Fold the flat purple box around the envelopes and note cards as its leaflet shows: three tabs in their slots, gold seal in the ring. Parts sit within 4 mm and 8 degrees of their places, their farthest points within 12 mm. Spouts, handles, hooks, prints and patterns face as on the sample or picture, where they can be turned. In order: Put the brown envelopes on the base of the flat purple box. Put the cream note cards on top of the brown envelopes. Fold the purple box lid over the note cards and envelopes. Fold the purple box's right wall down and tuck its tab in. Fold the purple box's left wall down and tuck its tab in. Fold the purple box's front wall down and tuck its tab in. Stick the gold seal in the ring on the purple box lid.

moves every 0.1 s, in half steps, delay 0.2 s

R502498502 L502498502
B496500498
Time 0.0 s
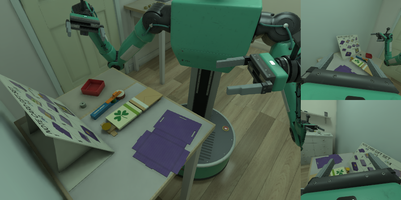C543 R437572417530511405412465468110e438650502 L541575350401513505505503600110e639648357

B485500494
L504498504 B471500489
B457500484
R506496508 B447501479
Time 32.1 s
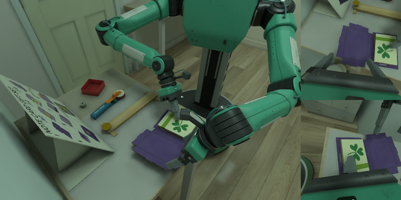C543 R519641374526577441449459424000e442593474 L513632330449583521554512583110e611612373

L471538522512500499500
L475538525504498498500
L489520523
L503492520498500502500e510522503
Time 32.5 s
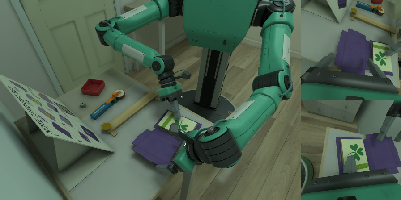C543 R519641374526577441449459424000e442593474 L506637332450575542556491583110e598606375

L511470517
L515460519
L519454525
L522452529
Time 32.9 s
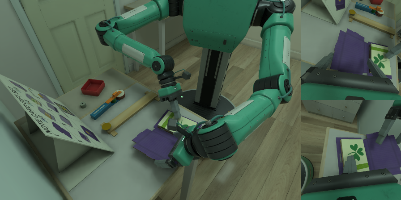C543 R520641374526577441449459424000e442593474 L506634336449576541555493583110e600610376

L526452535
L530452542
L534452546
L534454546502500498460
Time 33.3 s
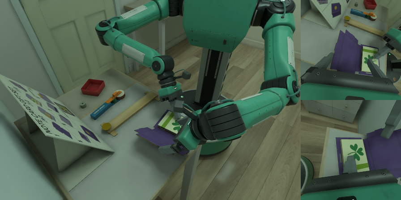C543 R520641374526577441450459424000e442593474 L510623341448576540555494583110e605611374

L532468546500500500500
L525484549496500502500e528530506
L510504543494502506500
L490524534492502506500
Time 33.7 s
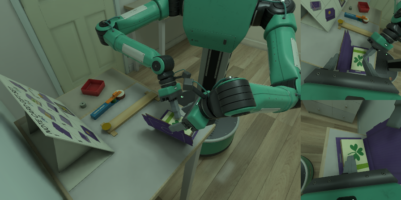C543 R520641374526577441450459424000e442593474 L516615351448576539555495583070e613614373

L479532519494500504500
L475526509496500504460
L484516501498500502460
L494508500500500500460
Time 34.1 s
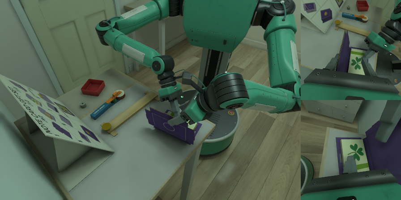C543 R520641374526577441450459424000e442593474 L514619357445576535555501583070e616620375

L500502500500500500460
L502500500500500500475
hold
hold
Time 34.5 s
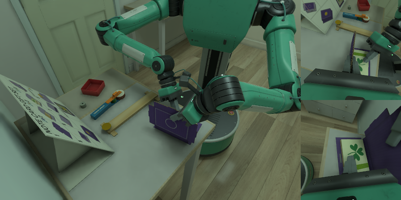C543 R520641374526577441449459424000e442593474 L512621356445576534555502583003e615621376

hold
L506500508494502506500
L511500515485502511500
L513502519481500515500
L513502519481500513500
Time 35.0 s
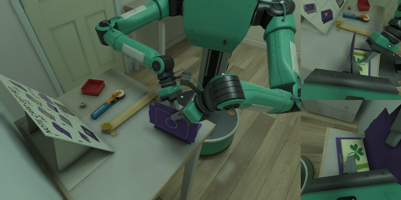C543 R520641374526577441449459424000e442593474 L513621357443576532555507583002e616622376

L508504508485502511500
L500508498492502508500
L495512490494500506500
R500520502504500500500 L491520485494500506500
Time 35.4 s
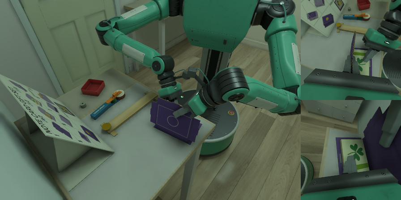C543 R520641374526577441449459424000e442593474 L515621360437574522554521581002e623626377

L491526485494500506500
L493530488494500506500
L494530492496500504500
R500518502 L496524494498500502500
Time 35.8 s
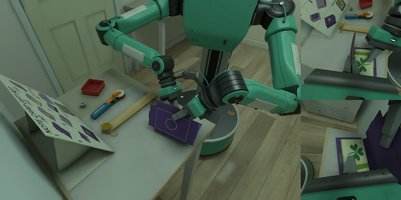C543 R520641374526577441449459424000e442593474 L513623358434573518553527580002e623627378

R500508502 L500514500498500502500
R502498502 L504502504
R502486502 L506496506498500502500
R498476504 L506490508498500502500
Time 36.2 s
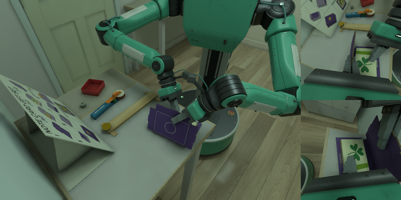C543 R520641374526577442449460424000e442593474 L513626357433572516552531579002e625629379

R485476513 L507490510496500504500e504508506
R467482526 L509492513492500506500
R442484543500506498500 L511498519483502513500
R421482558502516496500e458486580 L515502523475500519500
